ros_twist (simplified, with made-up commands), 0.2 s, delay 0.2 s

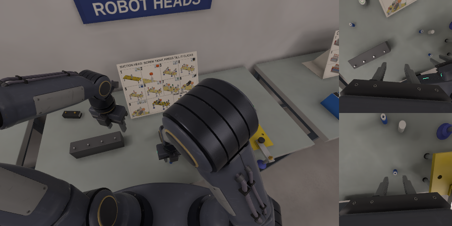R 289 1 927, 0 -1 -100, 26 -96 1, 39. L 353 217 1076, 0 -1 -100, -23 -97 1, 50. Base. Head 1 54. Camera 45 4 1596, 59 1 -81, 3 -100 0

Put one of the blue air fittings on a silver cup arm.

right_twist: {linear: {x: 0.000, y: 0.000, z: 0.000}, angular: {x: 0.00, y: 0.00, z: 0.00}}
right_gripper: {position: 0.039}
left_twist: {linear: {x: 0.002, y: 0.022, z: -0.014}, angular: {x: 0.02, y: 0.00, z: 0.20}}
left_gripper: {position: 0.050}
cmd_vel: {linear: {x: 0.000, y: 0.000}, angular: {z: 0.00}}
head: {pan: 0.00, tilt: 0.00}
